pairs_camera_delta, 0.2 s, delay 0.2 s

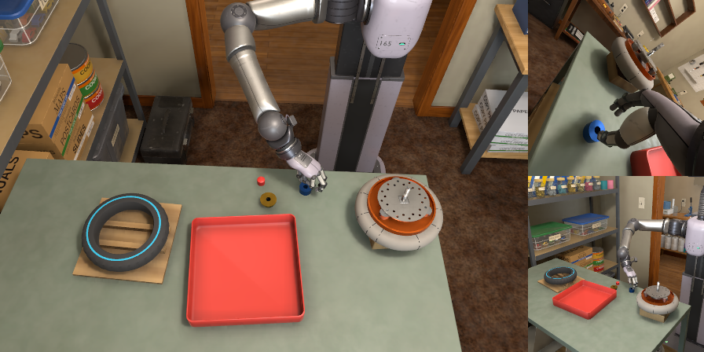R 122 17 1139, 8 62 78, 84 38 -39, 38, tips 12 14 105, 20 65 105, 5 65 105, -8 34 55. Base. Camera 984, 0 -58 -81

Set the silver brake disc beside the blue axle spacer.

position x=+73 y=-18 z=-91 rotation rx=-17.9 ry=+22.1 rz=-22.5 grip=-24 thumb thumb_x=+1 thumb_y=+16 thumb_z=-2 index index_x=-1 index_y=-12 index_z=-1 middle middle_x=+0 middle_y=-13 middle_z=-2 ring ring_x=+0 ring_y=+0 ring_z=+0
